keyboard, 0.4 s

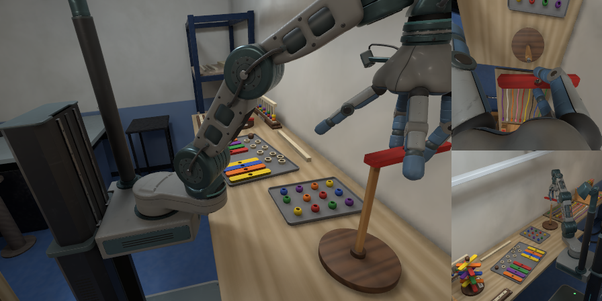R 279 186 372, -1 100 0, 88 1 -47, 140, tips 0 -126 136, 32 0 164, 0 32 164, -130 0 132. Base. Camera 498, -3 42 91, 100 8 0

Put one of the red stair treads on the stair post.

> a8 f2 w8 x15
